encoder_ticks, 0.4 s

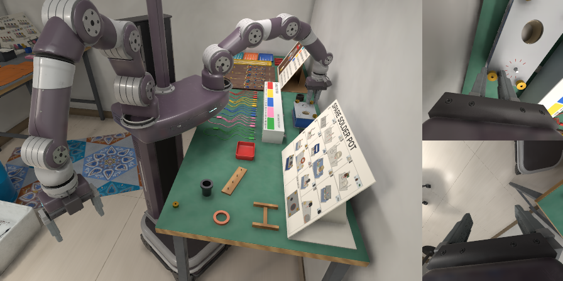R joints 60 13 38 96 0 33 -60, 239 -499 940, 0 0 -100, 0 100 0, 94. L joints 63 54 19 57 0 50 71, 291 653 877, -1 -1 -100, -72 -70 1, 27. Torso joints 722. Base. Camera 756 -555 1482, -57 58 -58, 71 70 0
2732,2197,2484,3136,2047,2424,1364,94,2770,2665,2263,2699,2044,2618,2856,27,722,0,0,2048

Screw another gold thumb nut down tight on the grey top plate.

2732,2198,2484,3136,2048,2424,1364,94,2772,2658,2268,2707,2049,2608,2878,0,722,0,0,2048
